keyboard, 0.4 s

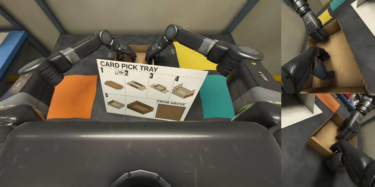R 81 555 465, 8 100 1, -100 8 -3, 6, tips 16 37 122, 19 59 123, 5 58 123, -12 57 120, -28 60 110. L -84 555 472, 0 100 1, -97 0 -23, 50, tips 15 -15 124, 22 -80 125, 4 -79 125, -12 -80 122, -28 -82 109. Base. Head 0 66. Camera 573, 0 92 39, 100 0 0

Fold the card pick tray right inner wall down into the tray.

R> r19 z7 thumb 0 -6 0 index 0 6 0 middle 0 5 0 ring 0 6 0 little 0 7 0 L> r5 w1 x4
